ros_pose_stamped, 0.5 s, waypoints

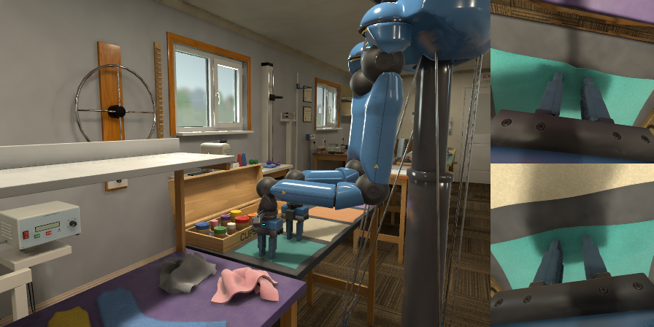R 340 12 14, 0 0 -100, -93 37 0, 30. L 414 198 14, 0 0 -100, 93 -37 0, 28. Base. Camera 236 1239 441, 23 -97 -12, -97 -23 -1
right_pose: {position: {x: 0.3397, y: 0.0125, z: 0.0137}, orientation: {x: 0.563, y: -0.827, z: 0.001, w: 0.000}}
right_gripper: {position: 0.0303}
left_pose: {position: {x: 0.4143, y: 0.1979, z: 0.0136}, orientation: {x: -0.828, y: -0.561, z: -0.002, w: 0.001}}
left_gripper: {position: 0.0284}
base: {forward: 0.0000, left: 0.0000, turn_left: 0.000}

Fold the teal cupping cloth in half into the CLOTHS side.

right_pose: {position: {x: 0.3401, y: 0.0124, z: 0.0125}, orientation: {x: 0.563, y: -0.827, z: 0.000, w: 0.001}}
right_gripper: {position: 0.0235}
left_pose: {position: {x: 0.4145, y: 0.1977, z: 0.0113}, orientation: {x: -0.828, y: -0.561, z: -0.001, w: 0.002}}
left_gripper: {position: 0.0231}
